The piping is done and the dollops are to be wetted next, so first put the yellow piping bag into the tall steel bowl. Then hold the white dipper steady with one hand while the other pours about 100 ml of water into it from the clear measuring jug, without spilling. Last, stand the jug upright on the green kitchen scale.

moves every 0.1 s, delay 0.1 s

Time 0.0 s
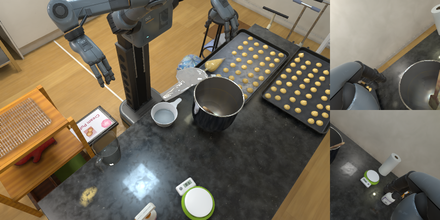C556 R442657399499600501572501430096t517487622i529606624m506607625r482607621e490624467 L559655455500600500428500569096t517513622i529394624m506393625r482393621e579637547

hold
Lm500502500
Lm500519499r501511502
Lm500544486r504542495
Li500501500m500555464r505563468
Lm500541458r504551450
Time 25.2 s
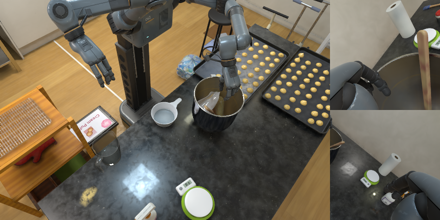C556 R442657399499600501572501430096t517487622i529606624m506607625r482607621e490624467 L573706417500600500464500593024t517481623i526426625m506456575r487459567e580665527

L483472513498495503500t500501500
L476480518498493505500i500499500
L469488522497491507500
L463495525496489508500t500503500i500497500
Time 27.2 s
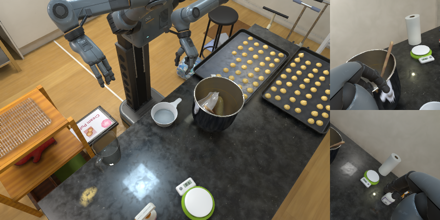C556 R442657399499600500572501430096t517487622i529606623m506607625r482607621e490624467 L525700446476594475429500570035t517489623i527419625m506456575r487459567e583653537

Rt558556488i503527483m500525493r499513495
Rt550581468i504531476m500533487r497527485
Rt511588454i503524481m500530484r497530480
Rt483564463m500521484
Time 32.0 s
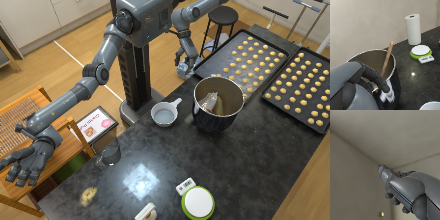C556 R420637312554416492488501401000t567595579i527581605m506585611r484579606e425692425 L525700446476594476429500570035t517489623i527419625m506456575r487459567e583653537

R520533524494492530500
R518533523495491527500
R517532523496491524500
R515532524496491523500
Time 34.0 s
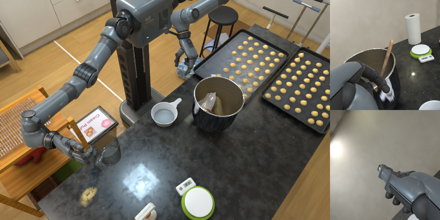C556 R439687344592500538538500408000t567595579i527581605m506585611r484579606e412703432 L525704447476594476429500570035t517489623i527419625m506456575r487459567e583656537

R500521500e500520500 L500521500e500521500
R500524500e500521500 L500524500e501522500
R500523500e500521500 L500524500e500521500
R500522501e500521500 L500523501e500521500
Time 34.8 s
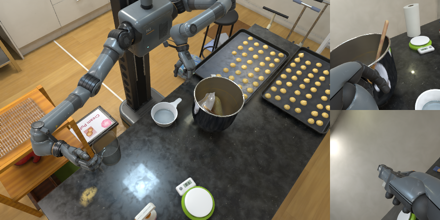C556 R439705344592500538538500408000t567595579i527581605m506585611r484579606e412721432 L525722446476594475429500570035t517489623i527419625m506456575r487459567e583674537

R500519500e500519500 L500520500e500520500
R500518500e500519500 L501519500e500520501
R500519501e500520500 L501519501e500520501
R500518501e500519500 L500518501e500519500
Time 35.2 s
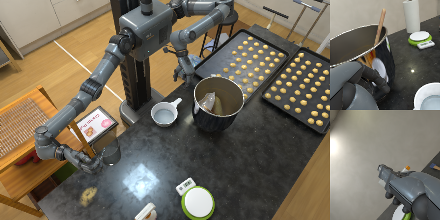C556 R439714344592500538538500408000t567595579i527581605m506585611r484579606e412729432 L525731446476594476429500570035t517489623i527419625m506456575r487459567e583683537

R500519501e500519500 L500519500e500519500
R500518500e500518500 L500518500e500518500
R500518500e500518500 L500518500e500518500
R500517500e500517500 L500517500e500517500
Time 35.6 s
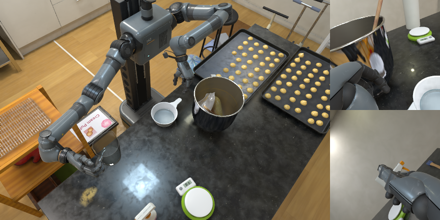C556 R439722344592500538538500408000t567595579i527581605m506585611r484579606e412738432 L525739446476594476429500570035t517489623i527419625m506456575r487459567e583691537

R500517500e500517500 L500517500e500517500
R500517500e500518500 L500518500e500518500
R500518501e500520500 L500519501e500519500
R501516500e500518500 L500516501e500518501
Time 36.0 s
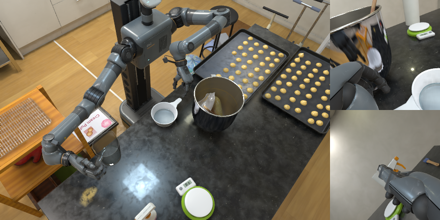C556 R439730344592500538538500408000t567595579i527581605m506585611r484579606e412746432 L525747446476594476429500570035t517489623i527419625m506456575r487459567e583699537

R501512500e500516499 L500512500e499516501
R500506501e500509499 L500506500e499510501
hold
hold
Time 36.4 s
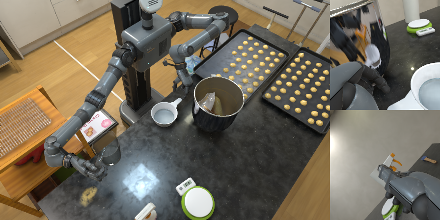C556 R439733344592500538538500408000t567595579i527581605m506585611r484579606e412750432 L525750446476594475429500570035t517489623i527419625m506456575r487459567e583703537

hold
R500501500
hold
R500503500 L500503499
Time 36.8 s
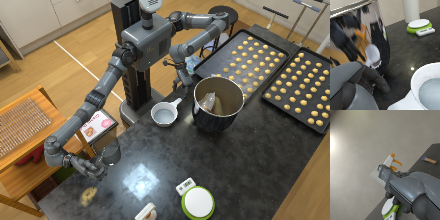C556 R439733344592500538538500408000t567595579i527581605m506585611r484579606e412750432 L525750446476594476429500570035t517489623i527419625m506456575r487459567e583703537

R500507501 L501506498
R500514501 L502511496
R500521501 L502517493
R501527501 L502520492
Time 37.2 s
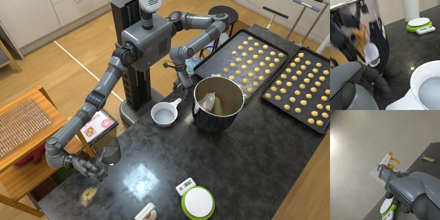C556 R439739344592500538538500408000t567595579i527581605m506585611r484579606e412753433 L526755445476594476429500570035t517489623i527419625m506456575r487459567e583706536

R501530501 L501519494
R501527502 L501515496
R501524504 L500509498
R502519506 L500505500t500493500i500506500
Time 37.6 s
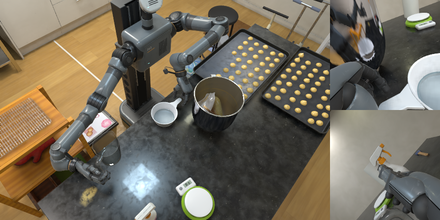C556 R440751345592500538538500408000t567595579i527581605m506585611r484579606e413758434 L526762442476594476429500570035t517489623i527419625m506456575r487459567e583708534

R503514508 Lt500487500i499511500
R503509508 Lt500487500i499512500
R503506506 Lt500490500i499513500
Lt500491500i499506500
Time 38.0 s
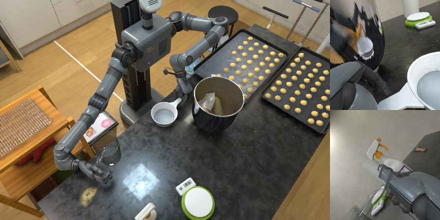C556 R441756348592500538538500408000t567595579i527581605m506585611r484579606e412764438 L526762442476594476429500570016t517476624i525432625m506456575r487459567e583709534

R501502501 Lt500498500i500502499
Li500505498m500500499r500500499
Lt501496498i499509497m500500497r500500497
Lt501495498
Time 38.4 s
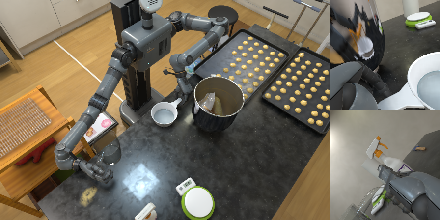C556 R441756348592500538538500408000t567595579i527581605m506585611r484579606e412764438 L526762442476594476429500570014t516476624i525434625m506456573r487459566e583709534

Lt501492498i499508498m500500497r500500497
Lm500500497r500500497
Lm500500497r500500497
Ri499487493m500486493r501487493 Lm500500497r500500497
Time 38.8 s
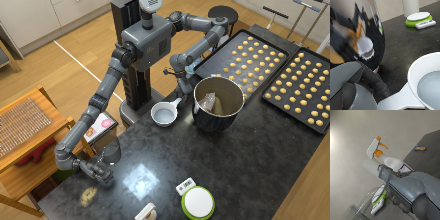C556 R441756348592500538538500408000t567595579i527581605m506585611r484579606e412764438 L526762442476594476428500570013t516475623i525435624m506456569r487459562e583709534

hold
Ri499488493m500487492r501487492 Lm500500497r500499497
Ri499490491m500489490r501489491
Ri499491491m500490490r501491490 Li500503500m500500497r500499498
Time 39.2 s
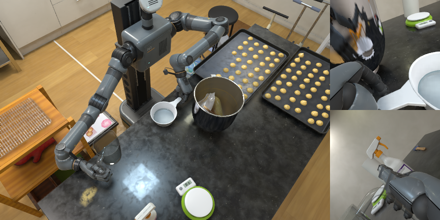C556 R441756348592500538538500408000t567595579i526565595m506567600r486562596e412764438 L526762442476594476429500570005t517470622i525440623m506456566r487458558e583709534

Ri500492490m500491490r500492490 Lt500498500i500501500r500499498
Ri500494490m500492489r500494489 Lt500501501i500499501m500500499r500499500
Ri500494490m500493489r500494489 Li500500501m500500502r500500502
Ri500494490m500493488r500500501 Lt499500500m500500503r500501503
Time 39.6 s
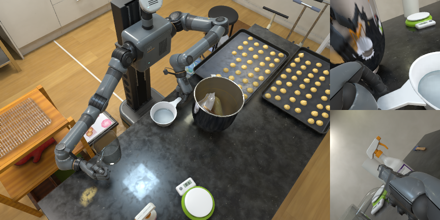C556 R441756348592500538538500408000t567595579i525555581m506556586r486553582e412764438 L526762442476594476429500570007t517471623i525439624m506456565r487458558e583709534

Ri500494489m500493488 Lt500498500i500503500m500500503
Ri500499499m500494488 Li499504499r500501502
Ri500500499m500500499r500499499 Lt501497500m500500501
Ri500500499m500500499r500499498 Lm500500501
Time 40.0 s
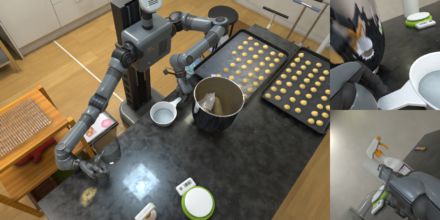C556 R441756348592500538538500408000t567595579i525551576m506549573r486554586e412764438 L526762442476594476429500570006t517470623i525441625m506456568r487459561e583709534

Ri500500498m500500499r500498497
Rt499501500i500500498m500500498r500498497 Li500503499
Ri500500497m500500497r500498496 Lt500497499
Rt498501500
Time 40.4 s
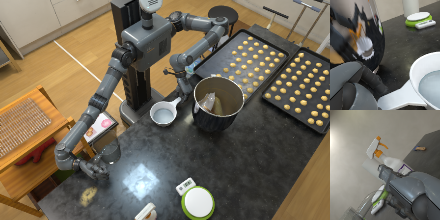C556 R441756348592500538538500408000t566595579i525551573m506550572r486552581e412764438 L526762442476594476429500570005t517470623i525441624m506456568r487459561e583709534

Rt497501499i500499497m500500496r500498497
Rt497501499i500500497r500499497
Rt499501500i500500503m500500504r500501502 Lt500499500i500501500
Rt501500500i500507519m500509525r500507512 Lt500501500i500499500
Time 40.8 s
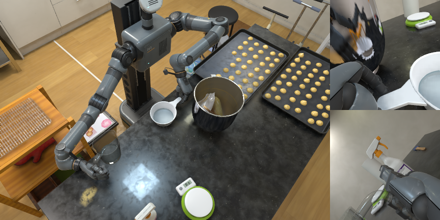C556 R441756348592500538538500408000t563597579i525551570m506550570r486551579e412764438 L526762442476594476429500570003t517469623i525441624m506456568r487459561e583709534

Rt503498501i501523532m500525538r499518522 Lt500502500
Rt503498500i502529528m500534533r498525522 Lt500502500i500498500
Rr499516511 Lt500502500i500498500
Rt502499500i501512504m500514505r499512505
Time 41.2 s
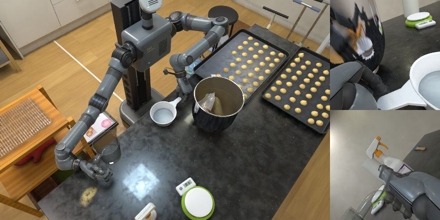C556 R441756348592500538538500408000t566595579i527577604m506580610r485573603e412764438 L526762442476594476429500570007t517471623i525439624m506456568r487459561e583709534

hold
hold
Rr500502501 Lt500503500i500497500
hold
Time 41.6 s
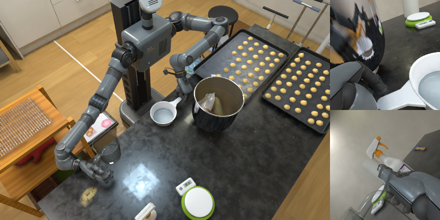C556 R441756348592500538538500408000t567595579i527581604m506585611r484578605e412764438 L526762442476594476429500570009t516472623i525438624m506456568r487459561e583709534

hold
hold
Rt499501500 Lt501504500i501494500m500500503r500500502
Lt501505500i501492500m500500504r500501504
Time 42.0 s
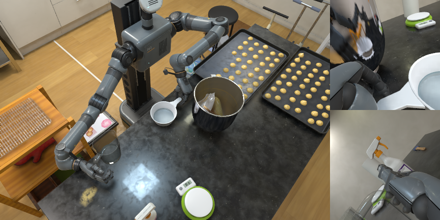C556 R441756348592500538538500408000t567595579i527581604m506585611r484579606e412764438 L526762442476594476429500570014t516475623i525434624m506456569r487459561e583709534

Lt500504501i500494501m500500505r500501504
Lr500500503
R499500501500499500500 L500499500t500500501i500501500m500500502r500500502
R498500502500498500500 L500498500t500499500i500501500m500500501
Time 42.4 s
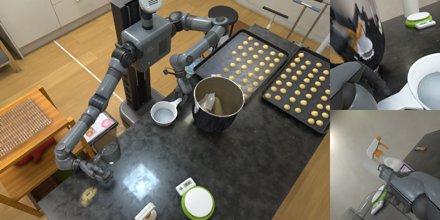C556 R441756348592500539539500408000t566595579i527581604m506585611r484579606e412764438 L526762442476594476429500570021t517479624i526428625m506456574r487460566e583709534

R495499504500497500500 Lr500500501
R492499506500495500500 Lt500498500i500501500
R491499507500494500500 Lt500496499i500503499
R491500507500494500500 Lt500499500i500502500
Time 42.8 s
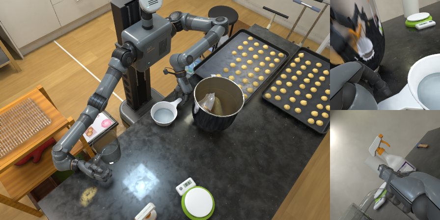C556 R438756351589499545545500411000t566596579i527581604m506585611r484579606e412759435 L526762442476594476429500570018t517477624i526430625m506456574r487460566e583708534

R491500507500494501500 Lt500499500i500501500
R491499508499494501500 Lt501496499i500504499m500500499r500500499
R493499506499495500500 Lt501494499i500506499m500500497r500500497
R495499504500496500500e507470490 Lt500496499i500503499
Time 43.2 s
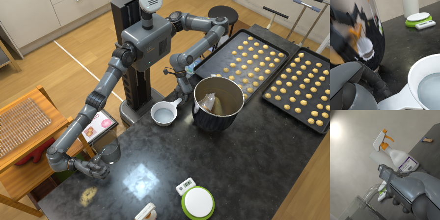C556 R434756354585500552552500415000t566596579i527581604m506585611r484579606e413750432 L526762442476594476429500570015t517475623i525432625m506456573r487460565e583708534

R498499503e503479492 Lm500500497r500500497
Re500492497 Lm500500497r500500498
R500500501 Li500503500r500499498
hold
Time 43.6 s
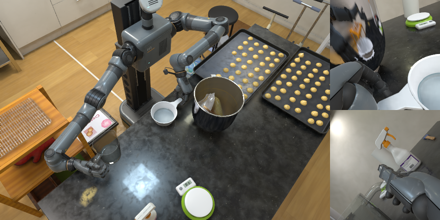C556 R433756355584500554554500416000t566596579i527581604m506585611r484579606e414745430 L526762442476594476428500570015t516475623i526431625m506456570r487459562e583708534

R500500500500500500500
hold
Ri500496499m500497498r500497499 Li500505499m500500499r500500499
Ri499487493m500486492r501486493 Lt501496500
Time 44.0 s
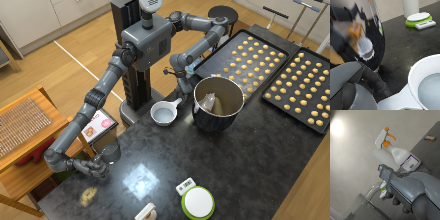C556 R433756355584500554554500416000t566596579i527580604m506584611r484578605e414745430 L526762442476594476429500570015t516475623i525432625m506456569r487459561e583708534

Ri499487493m500486492r501487493 Lm500500499
Ri499488492m500487492r501488492 Lm500500499r500500499
Ri499490491m500489490r501490490 Lt501495499i500505499
Ri499491491m500490490r501491490 Lt501494499m500500499
